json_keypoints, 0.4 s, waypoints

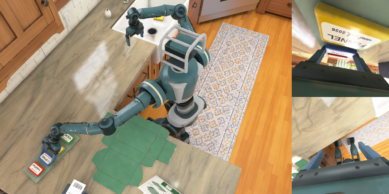R 416 4 266, 0 0 -100, 0 -100 0, 110. L 257 892 25, -11 69 -71, -99 -16 0, 84. Base. Camera -508 760 1402, 40 -36 -84, -69 -72 -2
{"right": {"points": [416.2, 4.2, 386.3, 416.2, 69.4, 266.3, 416.2, -60.6, 266.2]}, "left": {"points": [270.4, 808.5, 109.9, 205.8, 883.7, 24.6, 308.6, 900.0, 24.6]}, "base": [0.0, 0.0, 0.000]}

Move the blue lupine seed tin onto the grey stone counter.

{"right": {"points": [416.5, 4.9, 386.2, 416.5, 69.9, 266.2, 416.5, -60.1, 266.2]}, "left": {"points": [275.9, 779.7, 145.5, 217.3, 857.7, 59.6, 316.6, 868.6, 59.8]}, "base": [0.1, 0.1, 0.000]}
